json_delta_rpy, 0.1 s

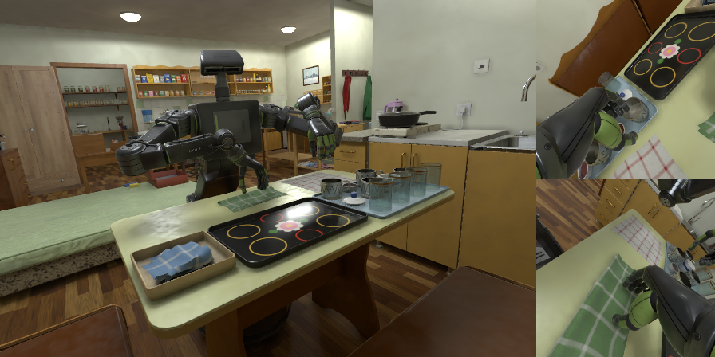R 313 -33 46, 0 -1 -100, -15 99 -1, 57, tips 15 11 125, 21 83 126, 4 83 125, -13 83 121, -28 86 109. L 424 198 152, -1 0 -100, -98 19 1, 43, tips 15 -18 124, 21 -76 126, 4 -76 125, -13 -76 121, -28 -78 109. Base. Camera 1251 -476 328, -85 47 -23, 50 87 -7

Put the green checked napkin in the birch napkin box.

{"right": {"position": {"x": -0.4, "y": 1.4, "z": -5.3}}, "left": {"position": {"x": 0.8, "y": 1.0, "z": 0.5}, "rotation": {"roll": 0.4, "pitch": 0.2, "yaw": 0.3}}}
